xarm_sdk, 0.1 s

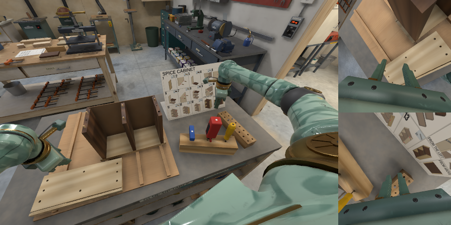R 445 -544 995, -1 -1 -100, 72 -69 -1, 18. L 484 183 1042, 39 0 -92, -84 -41 -35, 45. Base. Head -30 45. Camera 106 -41 1480, 61 -35 -71, -50 -87 0
right.set_servo_cartesian([444.8, -544.1, 995.1, -179.7, 0.8, 46.1])
right.set_gripper_position(139)
left.set_servo_cartesian([484.4, 183.3, 1042.4, -159.1, -9.2, -67.5])
left.set_gripper_position(346)
base.move(0.0, 0.0, 0.0)
head.move(-30.1, 45.0)

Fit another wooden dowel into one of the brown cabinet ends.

right.set_servo_cartesian([432.4, -592.2, 968.6, -180.0, 0.9, 46.0])
left.set_servo_cartesian([484.5, 183.4, 1042.1, -159.1, -9.2, -67.5])
base.move(0.0, -0.1, 0.0)
head.move(-29.9, 45.0)
